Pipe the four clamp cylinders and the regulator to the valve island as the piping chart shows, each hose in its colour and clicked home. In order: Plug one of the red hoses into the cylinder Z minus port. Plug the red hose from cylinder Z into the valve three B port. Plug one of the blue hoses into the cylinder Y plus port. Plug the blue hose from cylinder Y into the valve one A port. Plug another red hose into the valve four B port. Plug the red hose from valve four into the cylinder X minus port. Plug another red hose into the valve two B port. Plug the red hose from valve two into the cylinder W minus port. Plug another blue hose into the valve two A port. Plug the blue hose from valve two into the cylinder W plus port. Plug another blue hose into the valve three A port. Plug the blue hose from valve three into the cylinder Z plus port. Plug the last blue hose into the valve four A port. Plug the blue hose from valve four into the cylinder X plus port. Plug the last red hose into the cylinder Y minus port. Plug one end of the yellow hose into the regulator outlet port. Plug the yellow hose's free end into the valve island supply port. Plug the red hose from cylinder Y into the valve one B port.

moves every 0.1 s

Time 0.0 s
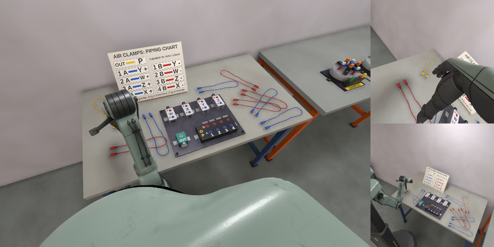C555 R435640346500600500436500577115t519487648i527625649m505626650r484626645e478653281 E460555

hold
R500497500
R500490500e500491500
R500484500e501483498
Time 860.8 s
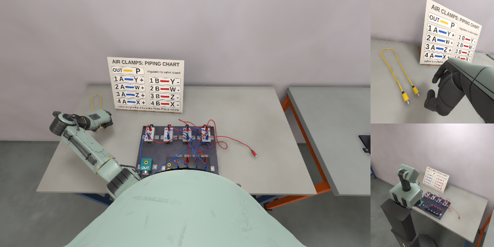C556 R392683372480597516562500579011t522535629i524578630m508552589r487549580e454641283 E500556

R498506499
hold
R500500500
hold
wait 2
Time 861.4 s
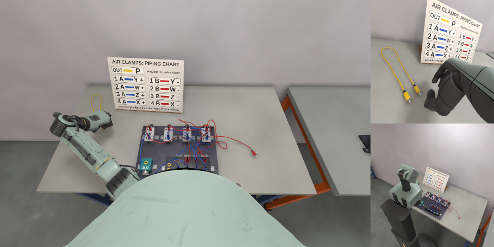C556 R391684372480597516562500578011t522535629i524578630m508552589r487549580e454640283 E500556

R498503501500501500500
R496507502500502500500
R493511504500503500500
R490515506500504500500
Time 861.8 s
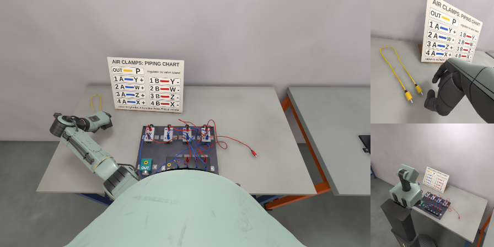C556 R390686373481597516564500577011t522535629i524578630m508552589r487549580e451638285 E500556

R489520506500504500500
R490520506501504501500
R493517505501503501500
R496514504500502500500
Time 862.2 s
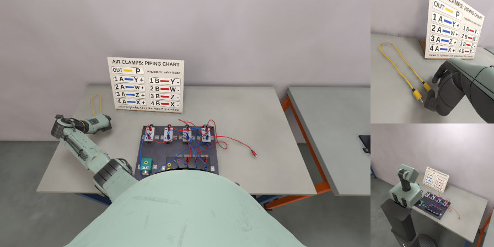C556 R385696376481597518569500572011t522535629i524578630m508552589r487549580e446632288 E500556

R497510504
R498506505
R499504505
R498502504
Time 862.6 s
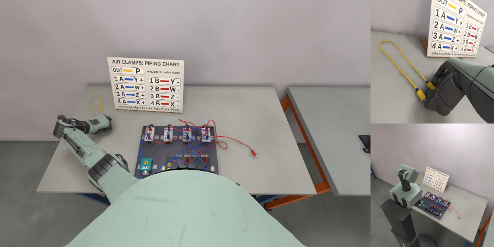C556 R384699378482597518570500572011t522535629i524578630m508552589r487549580e443628291 E500556

R499502502
R500502501
hold
hold
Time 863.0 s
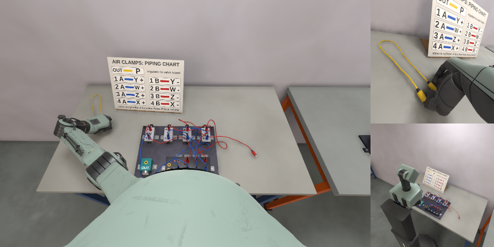C556 R384700379482597518570500572011t522535629i524578630m508552589r487549580e442627292 E500556

hold
R500500500
R500501500
R500502500
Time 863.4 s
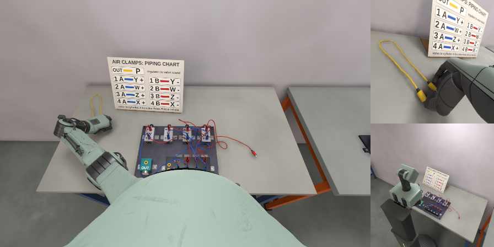C556 R384700379482597518569500572011t522535629i524578630m508552589r487549580e442626292 E500556

hold
hold
Ri500499500
Rt500504500i500496500
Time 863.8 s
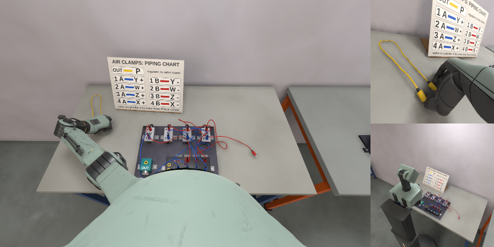C556 R384700379481597518569500572011t522535628i524578630m508552589r487549580e442626292 E500556

Rt500505500i500495500
Ri500495500
Ri501495500
Ri501495500
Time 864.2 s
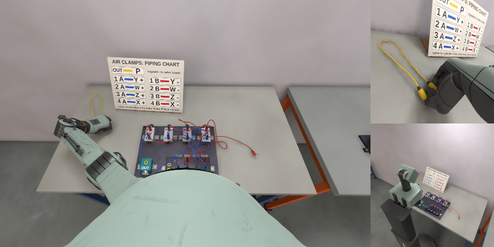C556 R384700379481597518569500572004t523539628i524572631m508552589r487549580e442626292 E500556

Rt500497500i500499500
Rt500501499i500497498m500500499r500500499
Rt501505497i501495496m500500496r500500496
Rt501510496i502490495
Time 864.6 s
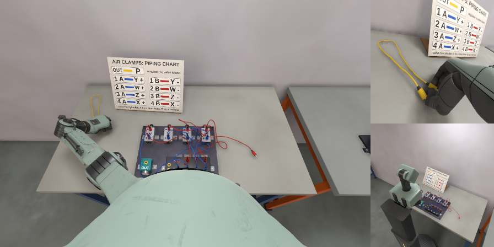C556 R384701379482597518570500572001t523540627i525569629m508553587r487549577e442626292 E500556

Rm500500496r500500496
Rm500500496r500500497
Rt501509497i501493497m500500496r500500497
R500497500i501492497m500500496r500500497
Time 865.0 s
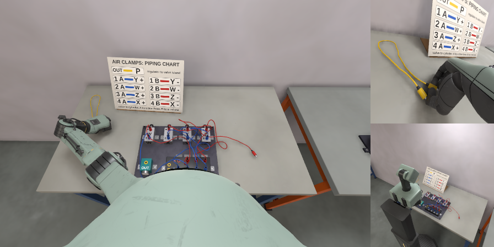C556 R384700379482597518569500572000t522541627i525568629m508553582r487549573e442626292 E500556

R500493500m500500496r500501497
R500488500t502509496r500501497
R500482500i502491496m500500497r500501497
R500483500
